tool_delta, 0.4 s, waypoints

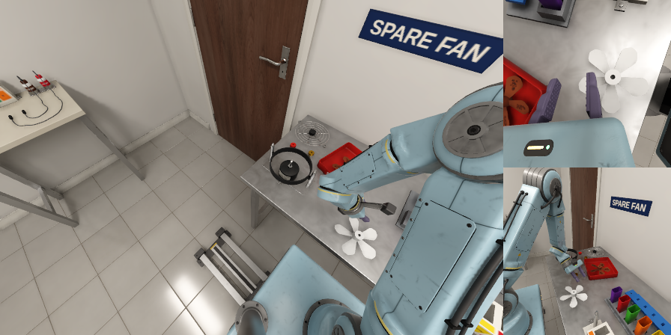R 368 574 193, 72 67 -20, -28 0 -96, 42. Camera 661, 0 83 56, 100 0 0

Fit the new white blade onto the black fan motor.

R484564512470501526500
